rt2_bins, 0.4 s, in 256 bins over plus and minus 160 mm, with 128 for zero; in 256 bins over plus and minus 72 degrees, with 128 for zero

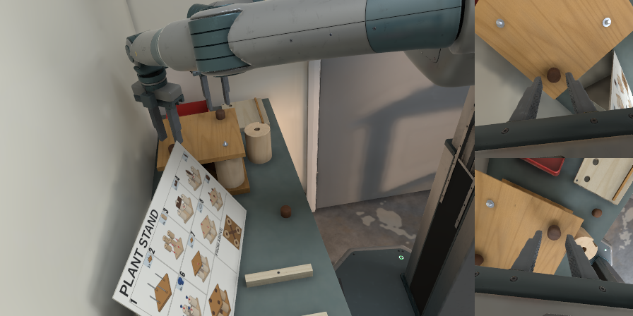R 571 -292 216, 0 0 -100, -92 -40 0, 46. L 697 -126 215, 0 0 -100, -87 49 0, 46. Base. Camera 434 669 768, 8 -77 -63, -99 -1 -12

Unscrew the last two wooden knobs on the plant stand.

0 128 128 101 128 128 128 163 129 128 102 128 128 128 163 128 128 128
